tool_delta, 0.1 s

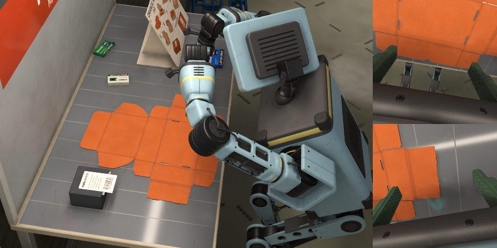R 107 1271 1611, -27 95 -13, 6 15 99, 110. L 86 1188 1309, 0 100 0, 16 0 99, 110. Base. Camera 2213, 4 70 71, 100 -6 0

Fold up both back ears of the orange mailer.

R508486497495502496500 L500500501 B500500500
